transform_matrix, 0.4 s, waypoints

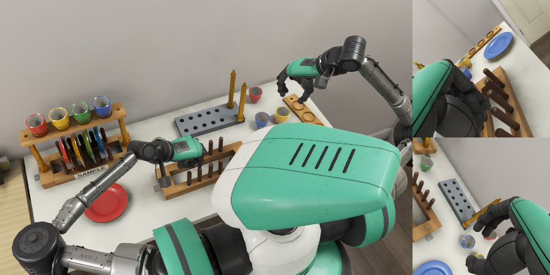R 380 -240 1164, 0 0 -100, 88 48 0, 36, tips 15 22 124, 24 72 125, 7 72 125, -10 40 66, -22 39 59. L 391 32 961, 6 -31 -95, -1 95 -31, 0, tips 21 -44 81, 18 -47 124, 6 -44 75, -10 -40 66, -23 -39 60. Base. Camera -208 277 1946, 55 -25 -80, -39 -92 2
right matrix: -0.480 0.877 0.004 0.380 0.877 0.480 0.001 -0.240 -0.001 0.004 -1.000 1.164; gripper: 0.036; thumb: 0.015 0.022 0.124; index: 0.024 0.072 0.125; middle: 0.007 0.072 0.125; ring: -0.010 0.040 0.066; little: -0.022 0.039 0.059
left matrix: -0.998 -0.009 0.060 0.391 -0.027 0.951 -0.309 0.032 -0.054 -0.310 -0.949 0.961; gripper: 0.000; thumb: 0.021 -0.044 0.081; index: 0.018 -0.047 0.124; middle: 0.006 -0.044 0.075; ring: -0.010 -0.040 0.066; little: -0.023 -0.039 0.060
base: 0.000 0.000 0.000

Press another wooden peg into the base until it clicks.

right matrix: -0.480 0.877 0.004 0.379 0.877 0.480 0.000 -0.239 -0.002 0.004 -1.000 1.164
left matrix: -0.998 -0.010 0.061 0.391 -0.029 0.950 -0.312 0.028 -0.055 -0.313 -0.948 0.933; index: 0.017 -0.048 0.124; middle: 0.006 -0.043 0.075; little: -0.023 -0.038 0.060
